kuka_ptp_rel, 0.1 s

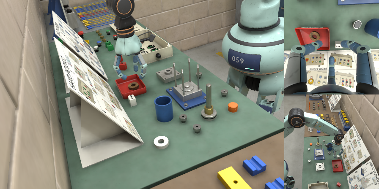R joints 19 41 82 2 53 -55, 546 -195 109, -1 -1 -100, 82 57 -1, 56, tips 0 -36 147, 31 18 147, -31 18 147. Torso joints 313. Base. Camera 1046 455 546, -52 -65 -55, -71 69 -15

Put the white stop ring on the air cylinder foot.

PTP_REL {A1 -1.98, A2 0.28, A3 -1.41, A4 -0.01, A5 1.11, A6 1.75}
GRIP(55.8)
